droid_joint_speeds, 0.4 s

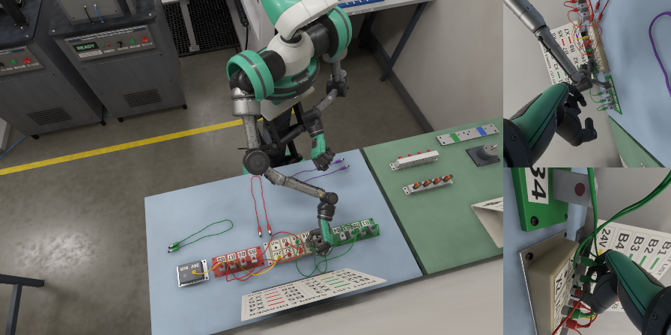R joints 49 30 -74 66 -12 -84 40, 574 -352 910, -5 -88 -48, 99 -9 6, 2, tips 17 34 106, 18 57 108, 6 45 62, -10 43 56, -22 42 51. L joints 16 15 -66 122 -31 -70 -19, 382 -69 1024, 82 30 -49, -34 94 0, 15, tips 17 -26 106, 17 -68 108, 6 -43 74, -10 -40 66, -21 -39 59. Torso joints 382. Base. Camera 616 -643 2021, -39 27 -88, 62 78 -3

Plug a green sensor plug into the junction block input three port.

[-0.02, 0.01, 0.00, 0.02, -0.04, 0.00, 0.05, 1.00, -0.001, -0.005, 0.006, -0.002, 0.006, 0.007, 0.000, 0.000, 0.000, 0.000, 0.000, 0.000, 0.000, 0.000, 0.000, 0.00, 0.00, 0.00, 0.00, 0.00, 0.00, 0.00, 0.85, 0.000, 0.000, 0.000, 0.000, 0.000, 0.000, 0.000, 0.000, 0.000, 0.000, 0.000, 0.000, 0.000, 0.000, 0.000, 0.000, 0.000, 0.000, 0.000]
